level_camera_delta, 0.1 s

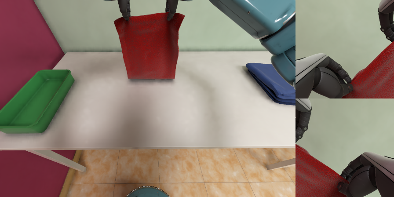R 81 141 527, -9 91 41, 0 -41 91, 4, tips 16 42 121, 21 60 124, 4 61 124. L -80 141 527, 9 91 41, 0 41 -91, 1, tips 16 -41 123, 21 -57 125, 4 -58 124. Base. Head 0 50. Camera 1291, 0 77 64, 100 0 0

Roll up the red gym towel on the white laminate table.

R500510480496500500496t500505498i500494498m500497499 L500510479496500500499t500490496i499509497m500503499 B500500500
